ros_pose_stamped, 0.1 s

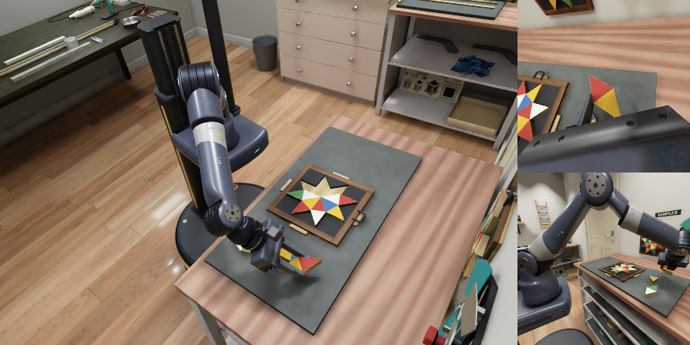R 671 -207 90, 57 44 -69, 59 -80 -2, 40. Base. Camera 997 -530 845, -58 43 -69, 67 74 -10
pose: {position: {x: 0.6714, y: -0.2071, z: 0.0899}, orientation: {x: -0.875, y: -0.283, z: -0.370, w: 0.133}}
gripper: {position: 0.0398}
base: {forward: 0.0000, left: 0.0000, turn_left: 0.000}

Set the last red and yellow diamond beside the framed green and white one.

pose: {position: {x: 0.6405, y: -0.1671, z: 0.0971}, orientation: {x: -0.909, y: -0.147, z: -0.372, w: 0.117}}
gripper: {position: 0.0317}
base: {forward: 0.0000, left: 0.0001, turn_left: 0.000}
